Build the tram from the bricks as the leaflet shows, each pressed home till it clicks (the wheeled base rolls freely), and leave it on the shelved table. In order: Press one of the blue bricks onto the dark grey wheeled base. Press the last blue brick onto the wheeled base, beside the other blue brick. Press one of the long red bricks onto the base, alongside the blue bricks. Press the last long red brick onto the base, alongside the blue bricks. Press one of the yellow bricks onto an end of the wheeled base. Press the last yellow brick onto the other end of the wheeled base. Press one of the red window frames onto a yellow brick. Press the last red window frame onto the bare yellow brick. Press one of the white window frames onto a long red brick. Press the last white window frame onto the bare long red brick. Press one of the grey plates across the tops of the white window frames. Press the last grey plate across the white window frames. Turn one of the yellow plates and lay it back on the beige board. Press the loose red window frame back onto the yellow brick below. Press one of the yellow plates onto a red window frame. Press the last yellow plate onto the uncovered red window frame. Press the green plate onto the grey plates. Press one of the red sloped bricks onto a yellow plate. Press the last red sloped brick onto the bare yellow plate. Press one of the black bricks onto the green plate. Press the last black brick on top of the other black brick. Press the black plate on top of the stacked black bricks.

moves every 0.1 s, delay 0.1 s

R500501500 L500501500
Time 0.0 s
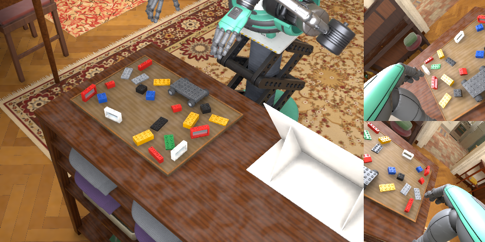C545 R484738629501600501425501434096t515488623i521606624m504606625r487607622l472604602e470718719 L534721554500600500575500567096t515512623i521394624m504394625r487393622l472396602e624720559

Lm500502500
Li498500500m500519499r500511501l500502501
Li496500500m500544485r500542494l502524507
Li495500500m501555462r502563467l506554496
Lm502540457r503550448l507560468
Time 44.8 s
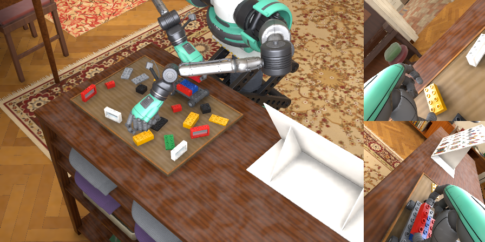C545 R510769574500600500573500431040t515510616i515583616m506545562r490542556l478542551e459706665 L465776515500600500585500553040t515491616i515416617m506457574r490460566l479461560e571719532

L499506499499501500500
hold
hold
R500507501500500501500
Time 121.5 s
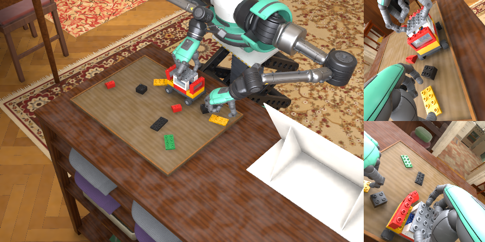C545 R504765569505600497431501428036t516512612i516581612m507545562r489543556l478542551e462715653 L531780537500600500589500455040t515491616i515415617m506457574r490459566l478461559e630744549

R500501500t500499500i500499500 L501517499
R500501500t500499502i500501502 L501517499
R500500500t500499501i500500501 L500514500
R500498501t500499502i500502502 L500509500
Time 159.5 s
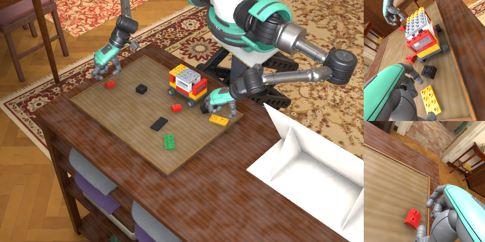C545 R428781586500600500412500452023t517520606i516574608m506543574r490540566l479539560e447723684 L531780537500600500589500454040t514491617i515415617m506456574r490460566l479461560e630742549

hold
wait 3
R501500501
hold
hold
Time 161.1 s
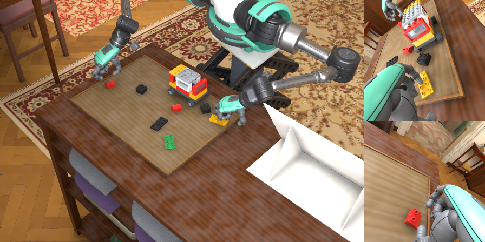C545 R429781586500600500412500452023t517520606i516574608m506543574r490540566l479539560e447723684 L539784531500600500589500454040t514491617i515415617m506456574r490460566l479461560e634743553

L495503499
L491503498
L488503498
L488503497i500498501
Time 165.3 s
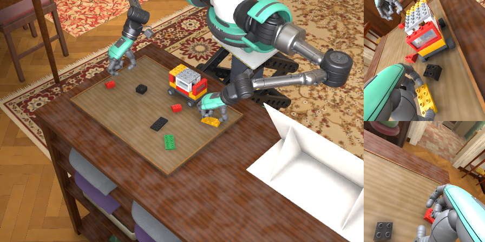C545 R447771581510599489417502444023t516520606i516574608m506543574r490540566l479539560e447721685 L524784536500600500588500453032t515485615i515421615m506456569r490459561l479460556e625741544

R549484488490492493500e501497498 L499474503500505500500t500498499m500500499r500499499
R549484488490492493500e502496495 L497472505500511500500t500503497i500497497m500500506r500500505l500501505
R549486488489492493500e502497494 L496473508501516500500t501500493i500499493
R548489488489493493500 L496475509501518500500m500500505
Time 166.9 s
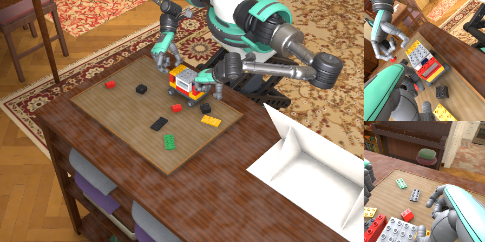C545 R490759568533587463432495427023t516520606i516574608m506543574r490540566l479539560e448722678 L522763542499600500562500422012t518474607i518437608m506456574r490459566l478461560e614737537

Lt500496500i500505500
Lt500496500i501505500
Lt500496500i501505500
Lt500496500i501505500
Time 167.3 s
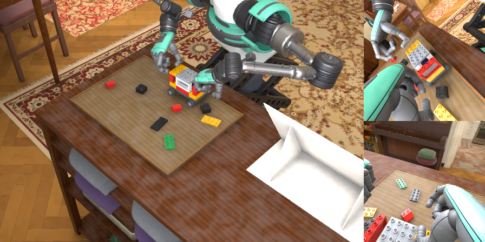C545 R490759568533587463432495427023t516520606i516574608m506543574r490540566l479539560e448722678 L522763542499600500562500422004t518469607i519443608m506456574r490459566l478461560e614737537

Lt500496500i500505500
Lt500496500
Lt500496500
L501501500500499500500t500503500i499490500
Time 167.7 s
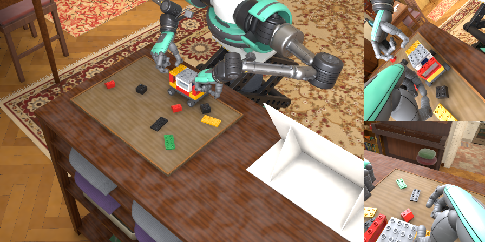C545 R490759568533587463432495427023t516520606i516574608m506543574r490540566l479539560e448722678 L522763542499600500562500422000t518464607i519448608m507456574r490459566l478461560e614737537

L501500498500496500500t500510500i498484500
L502502496500492500500t499515500i498482500
L502507493500487500500t498517501i498482500
L503514491500485500500t497514506i498483507
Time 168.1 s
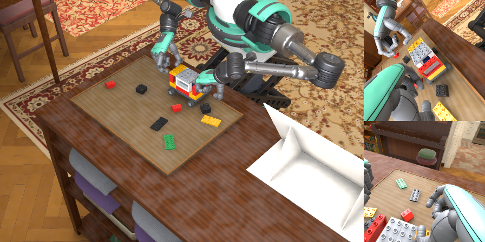C545 R490759568533587463432495427023t516520606i516574608m506543574r490540566l479539560e448722678 L522764541499600500569500427016t517475607i517431608m506456574r490459566l478461560e615737538

L503520491500484500500t497513509i498487509
L503524492500484500500
L503527492500485500500t498505504
L502526494500489500500
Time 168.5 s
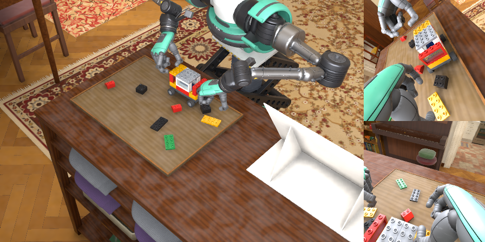C545 R490759568533587463432495427023t516520606i516574608m506543574r490540566l479539560e448722678 L524773537500600500584500446040t514490616i515415617m506456574r490459566l478461560e621739541

L501522497500494500500t501500500
L501515499t502500500
L500507500
L500503500
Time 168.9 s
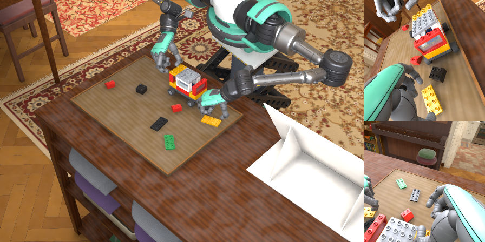C545 R490759568533587463432495427023t516520606i516574608m506543574r490540566l479539560e448722678 L524780535500600500588500453040t515491616i515415617m506456574r490459566l478461560e624740544

hold
hold
L500508501
L499514501
L499515500
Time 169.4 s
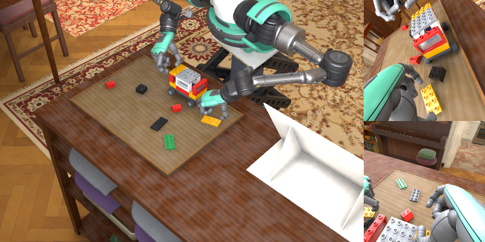C545 R490759568533587463432495427023t516520606i516574608m506543574r490540566l479539560e448722678 L524782535500600500588500453040t515491616i515415617m506456574r490459566l478461560e624740544

L499512500499499500500
L500508501
L501505501t500498496i500503496
L501504500t500499499i500505492
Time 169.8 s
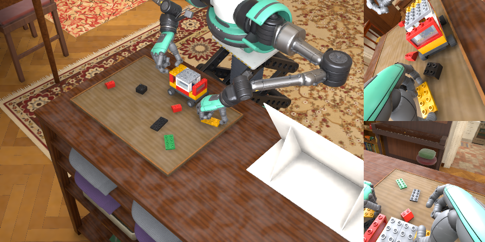C545 R490759568533587463432495427023t516520606i516574608m506543574r490540566l479539560e448722678 L524786536500600500589500454040t515491616i515415617m506456574r490459566l478461560e624740544

L500504500t500499501i500501501
L500503500t501495502i501504504m500500499r500500499l501500498
L500504500i501503504m500500497r500500497l501500497
Lt501494499i501506499
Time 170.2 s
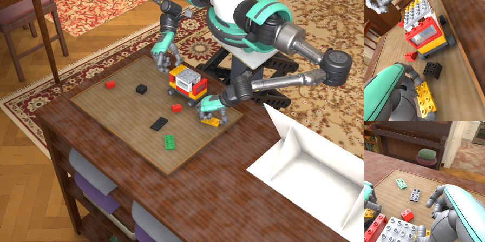C545 R490759569533587463432495427023t516520606i516574608m506543574r490540566l479539560e448722678 L524787536500600499589500454039t515490616i515417616m506456574r490459566l478461560e624740544

Lm500500497r500500497l500500498
Lm500500497r500499497l500499498
hold
hold
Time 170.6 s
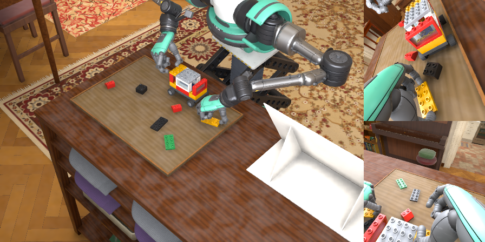C545 R490759568533587463432495427023t516520606i516574608m506543574r490540566l479539560e448722678 L523787536500600499589500454038t515490615i515418615m507456569r490459561l479460556e624740544

hold
Lr500500501
Lt500495500m500500501
hold
Ll500500501
hold
hold
hold
L501503500
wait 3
L500501500t500497500i500502500
L500500500t500501500i500501500
L500499499t500501502i500499502
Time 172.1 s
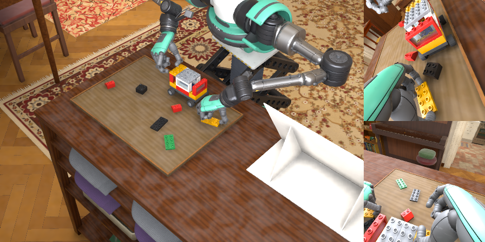C545 R490759568533587463432495427023t516520606i516574608m506543574r490540566l479539560e448722678 L524787536500600500589500454037t515489615i515418615m506456570r490459562l478460556e624740544

L501498500t500502503i500499503
Li500499502
hold
Lt500498496i500500497m500500505r500501504l501501503
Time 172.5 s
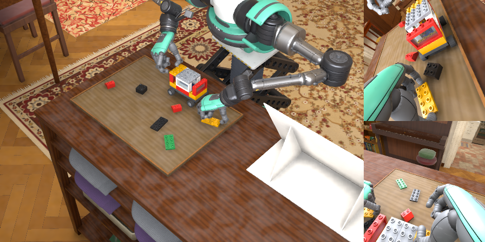C545 R490759568533587463432495427023t516520606i516574608m506543574r490540566l479539560e448722678 L524786536500600500589500454040t515492617i515417618m506456570r490459562l478460556e625740544

Lt500496498i500502500m500500504
Lt500498497i500500498m500500503
Ll500500501
Lt500501500i500499500
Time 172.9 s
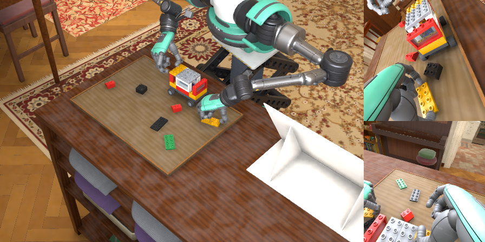C545 R490759568533587463432495427023t516520606i516574608m506543574r490540566l479539560e448722678 L524786536500600500589500454037t515489615i515418616m506456574r490460566l479461559e625740544

L500502500t500501499i500500499
Li500500499
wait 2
L500503500
L500505500t500497496i500503496
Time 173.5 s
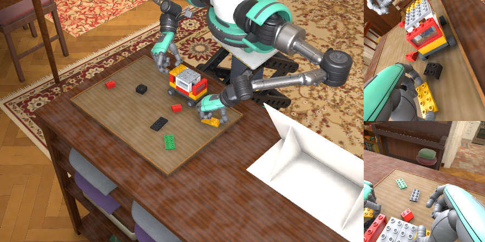C545 R490759568533587463432495427023t516520606i516574608m506543574r490540566l479539560e448722678 L524786536500600500589500454038t515489613i515417615m506456574r490460566l479461560e625740544

L500505500t501495494i501505493
L500504500t500499500i500502499
Lt500497502i501505502m500500499r500500499l500500499
L500503500t499495503i501507503m500500497r500500497l501500497
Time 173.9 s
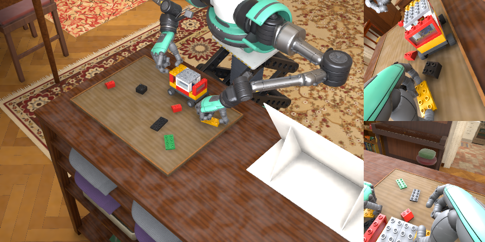C545 R490759568533587463432495427023t516520606i516574608m506543574r490540566l479539560e448722678 L524787535500600500589500454036t516488610i515418611m506456574r490460566l479461560e624740544

Lt499495499i501506499
L501505500t499494498m500500497r500500497
Li501507498m500500497r500499498l500499498
hold
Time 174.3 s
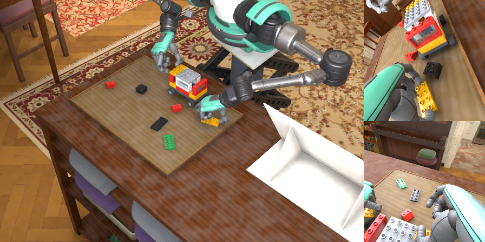C545 R490759569533587463432495427023t516520606i516574608m506543574r490540566l479539560e448722678 L523787536499600499589500454035t516488611i515418612m507456571r490460563l479461557e624740544

hold
R507501498498499499500 L500502500t499493499m500500499r500500498l500500499
R513502496497498499500 L500499500
R511504496497498499500 L501492500t500492499i501509499m500500498r500499498l500499498
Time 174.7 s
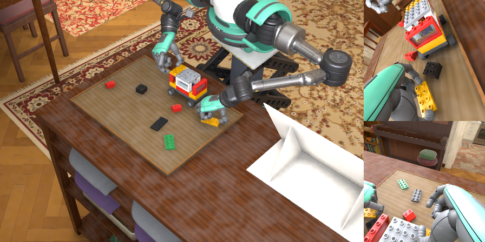C545 R492759568534586462432494427023t516520606i516574608m506543574r490540566l479539560e448722678 L523787536500600500589500454035t515487611i515418612m507456568r490459561l479460555e624740544

R506505498 L501484500500501500500t500491498i501510498m500500497r500499498
R503504500 L499477502500502500500i501511498r500499498l500499498
R501502500 L499474503500504500500t500490499m500499498r500499498
L498473505500510500500
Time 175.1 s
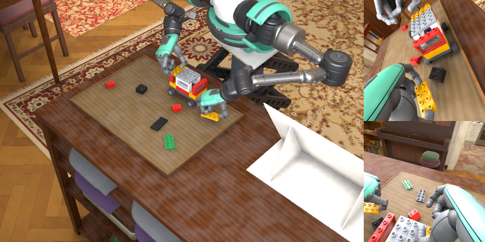C545 R495760567535585461433493426023t516520606i516574608m506543574r490540566l479539560e448724676 L523779536500600499588500452035t515487611i515418612m507456565r490458558l478459553e624740544

L497473508501515500500m500499498r499499498l500500499
L496475509501518500500
L496477509500519500500
L496482509500519500500
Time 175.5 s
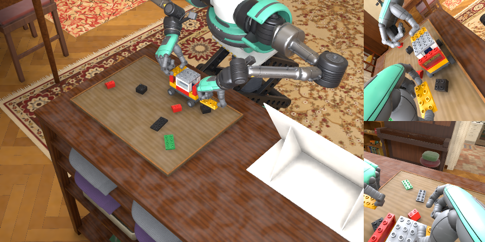C545 R495760567535585461433493426023t516520606i516574608m506543574r490540566l479539560e448724676 L522767539499600500574500433036t515488611i515419612m507455563r490457556l478459552e619738540

L496489510500518500500
L496493510500518500500
L496495510500519500500
L496495509500519500500e481493491
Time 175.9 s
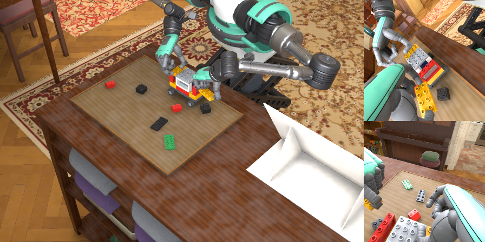C545 R495760567535585461433493426023t516520606i516574608m506543574r490540566l479539560e448724676 L521762543499600500553500415036t515488611i515419612m507455563r490457556l478459551e611737536

L496496509500518500500e481493492
L496496510500518499500t501489498e482493493
L496497510500519499500
L496497509500519500500
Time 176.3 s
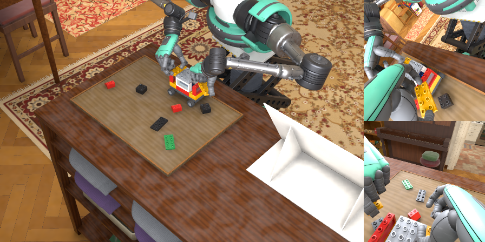C545 R495760567535585461433493426023t516520606i516574608m506543574r490540566l479539560e448724676 L519759547500600500526500404036t515488611i515419612m507455563r490457556l478459551e603734533

L497499509500518500500
L497499510500518500500
L496500510500518500500
L496500509500518500500
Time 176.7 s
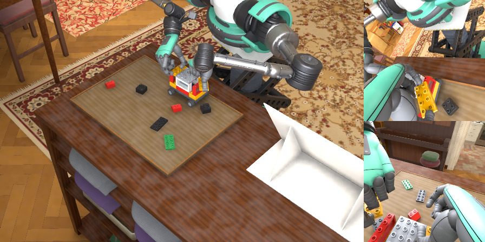C545 R495760567535585461433493426023t516520606i516574608m506543574r490540566l479539560e448724676 L518758551499600500498500400036t515488611i515419612m507455563r490457556l478459551e595733530

L496500509500519500500
L496500510499519500500e480494498
L496500510499518500500e482492499
L497500510500518500500
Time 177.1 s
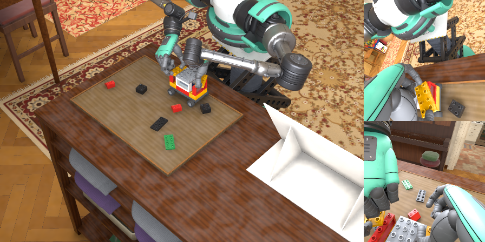C545 R495760567535585461433493426023t516520606i516574608m506543574r490540566l479539560e448724676 L516758555499600500470500405036t515488611i515419612m507455563r490457556l478459551e586731529

L497501510500519500500
L496501509500519500500
L496501509500518500500
L497501509500516500500
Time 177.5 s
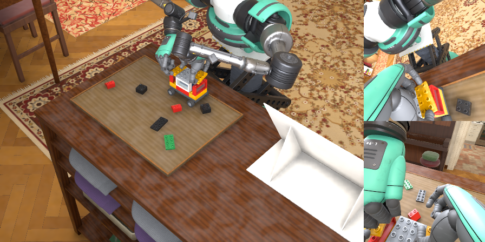C545 R495760567535585461433493426023t516520606i516574608m506543574r490540566l479539560e448724676 L514758559499600500445500417036t515488611i515419612m507455563r490457556l478459551e578730529

L497502508500514500500e487492502
L498505505500509500500
L500507502500504500500
L501507500
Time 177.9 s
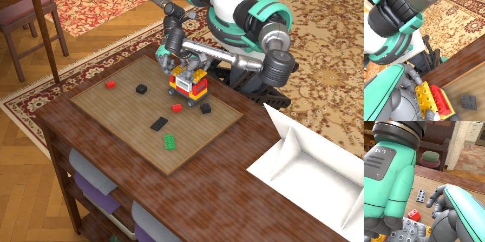C545 R495760567535585461433493426023t516520606i516574608m506543574r490540566l479539560e448724676 L513759562499600500431500428036t515488611i515419612m507455563r490457556l478459551e573728530

L500503500
hold
hold
R501503500 L501505499497500497500
